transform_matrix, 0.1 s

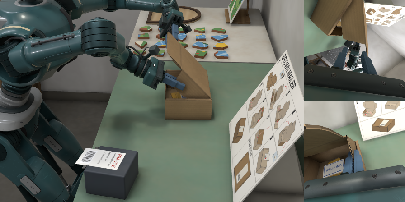R 517 -82 120, 90 3 -44, 0 -100 -6, 2. L 475 160 173, 10 -94 -33, 46 -25 85, 36. Base. Camera 564 -1488 814, -9 88 -47, 100 9 -1
right matrix: 0.442 -0.003 0.897 0.517 -0.059 -0.998 0.026 -0.082 0.895 -0.065 -0.441 0.120; gripper: 0.002
left matrix: 0.884 0.458 0.099 0.475 0.236 -0.253 -0.938 0.160 -0.404 0.852 -0.332 0.173; gripper: 0.036
base: 0.000 0.000 0.000

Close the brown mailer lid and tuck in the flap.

right matrix: 0.436 0.001 0.900 0.517 -0.061 -0.998 0.031 -0.082 0.898 -0.069 -0.435 0.121; gripper: 0.000
left matrix: 0.784 0.620 -0.019 0.478 0.019 -0.055 -0.998 0.162 -0.620 0.782 -0.055 0.187
